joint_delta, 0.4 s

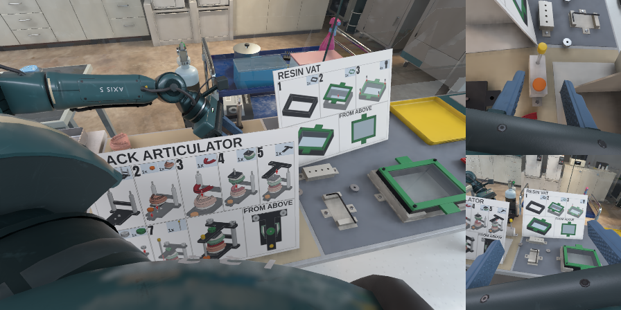R joints -49 48 81 144 -47 55 -54, 289 -280 1264, 67 72 -18, 73 -59 35, 110. L joints 60 78 -76 110 -71 40 -43, 459 267 1007, 37 -60 -71, -85 -53 1, 48. Torso joints 485. Base. Head 33 47. Camera 96 43 1412, 57 37 -74, 55 -84 0

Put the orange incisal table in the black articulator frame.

R500500501500501500500500 L476444473454481473467500 B500500500 E499500
